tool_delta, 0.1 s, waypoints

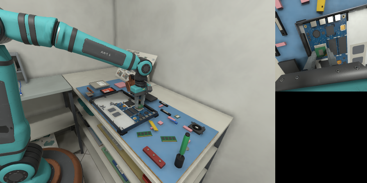R 31 378 619, 0 100 0, -76 0 -65, 34. Camera 431, 2 43 90, 100 -5 0

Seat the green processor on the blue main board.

R500500503500500502495
